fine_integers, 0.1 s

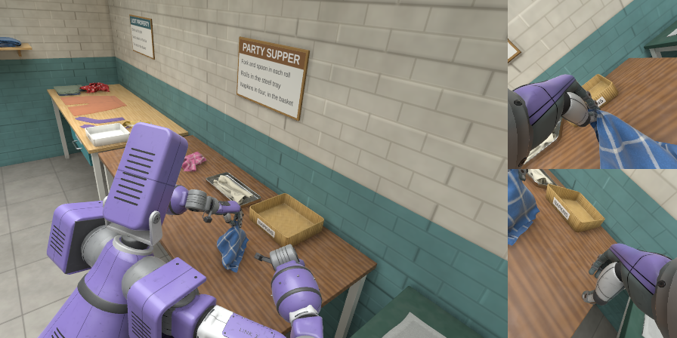R 470 -280 122, 0 0 -100, 99 12 0, 38, tips 15 21 124, 21 73 125, 4 74 125, -12 74 121. L 567 22 149, 31 -14 -94, -85 40 -34, 0, tips 14 -41 124, 23 -53 126, 4 -52 126, -13 -47 121. Base. Camera -230 -598 937, 72 51 -46, 60 -79 7
47003,-27999,12175,20828,23518,22,3788,1505,2063,12412,2071,7345,12548,390,7357,12499,-1221,7362,12147,56680,2181,14887,-15719,24641,-4342,0,1436,-4073,12383,2348,-5271,12607,402,-5234,12627,-1289,-4659,12118,0,0,0

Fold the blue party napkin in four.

47008,-28002,12178,20827,23519,26,3789,1517,2050,12413,2068,7351,12545,394,7364,12495,-1218,7368,12144,56197,538,13113,-15693,24769,-4158,0,1767,-6068,11493,2011,-3847,12003,462,-4426,12229,-1288,-4651,12117,1,-4,3
